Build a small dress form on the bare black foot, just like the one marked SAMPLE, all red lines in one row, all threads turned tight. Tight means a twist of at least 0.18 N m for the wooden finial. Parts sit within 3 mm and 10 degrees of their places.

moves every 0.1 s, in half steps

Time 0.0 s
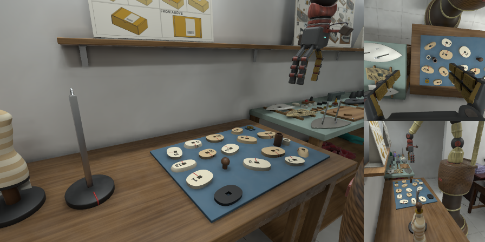C519 R611522421500600499419500441132e613376350

R499496498
R500500498
R501512496e499518506
R501528496e499534504
R499542496e499546506
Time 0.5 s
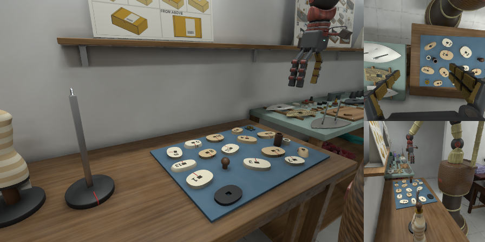C519 R611526421500600499419499441132e613380350

R499550498e498550510
R499546498e498548508
R500540498e499546506
R500534498e500542502
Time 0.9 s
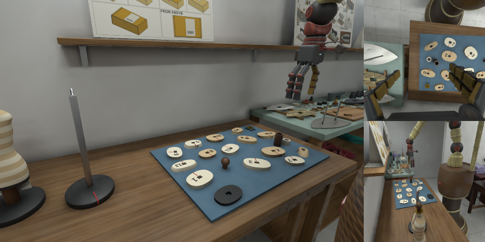C519 R611537422500600499419499441132e613389351

R501538496e499544504
R499538496e499544504
R499538498e499544506
R499534498e499542504
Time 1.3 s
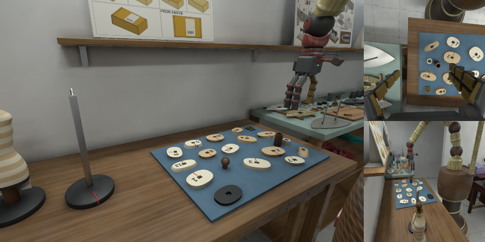C519 R611544421500600499419499441132e613398351

R500528498e498538500
R501516496e499528496
hold
hold
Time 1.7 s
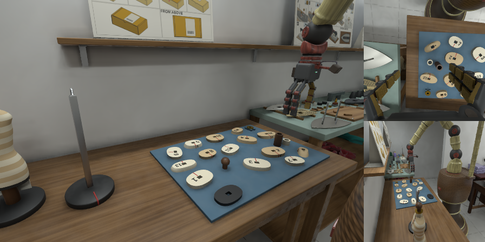C519 R611550421500600499419500441132e613404350

hold
hold
hold
R491500496509486506460
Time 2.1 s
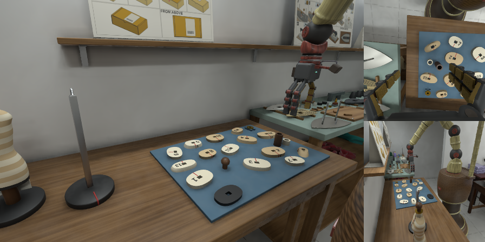C519 R611550421500600499419500441132e613404350

R479506493517472514460
R472510489522458520460
R466514488521448523500
R461516489518444527460
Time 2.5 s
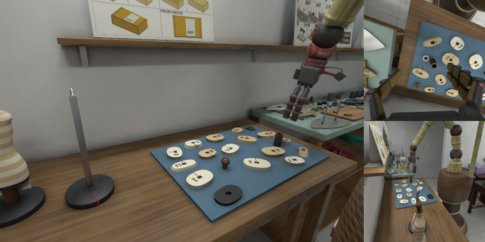C519 R606553420486598510440500420121e615403346

R461518489516444528460
R462520487516444530460
R466520488513450532460
R476518490509466525460
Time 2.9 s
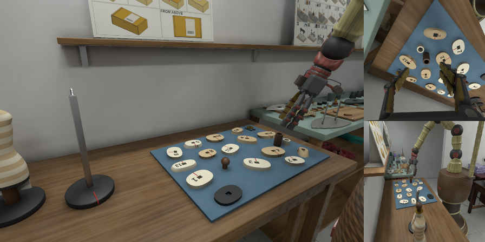C519 R598558418461592510476500403085e619410348

R487518495505480515461
R495510497502492509500
hold
hold
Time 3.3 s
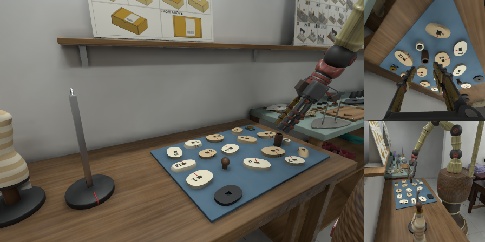C519 R596560417453588508484500401048e621414351

hold
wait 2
R499496496
hold
R499496496500498500500
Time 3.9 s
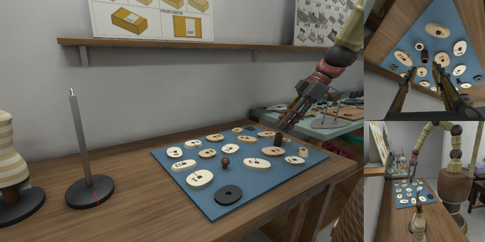C519 R596560417453588508484500401046e621413351

hold
hold
R499508496
R497522495
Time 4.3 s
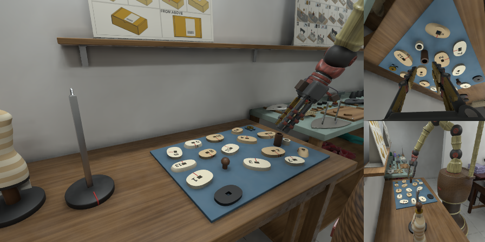C519 R596561417453588507485500401046e621414352

R497530495
R499530498
R500528498
R501526496500502500476
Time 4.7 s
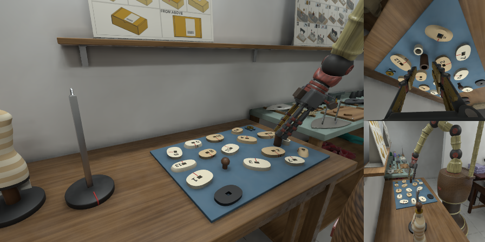C519 R595568417453588507485500401046e621418356

R501520496
R500512498
hold
hold
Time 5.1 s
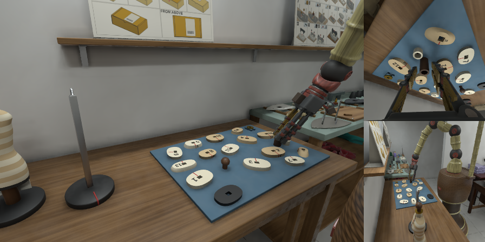C519 R596572417453588507484500401040e622421357

hold
hold
R499498498
Re494514482
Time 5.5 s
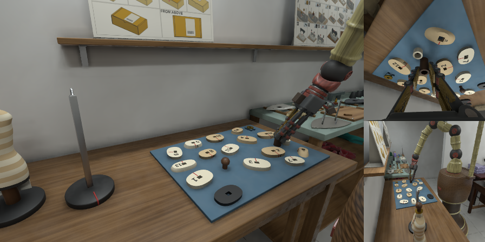C519 R596572417453588507484500401027e621421357

Re494514482
hold
hold
R495476495
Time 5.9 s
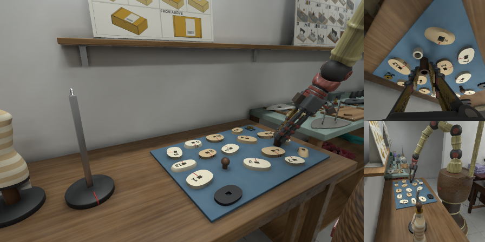C519 R596572417453588507484500401027e621422356

R486454491500498500500
R457438480500496500500
R426438464500492500500
R403438457500490500500
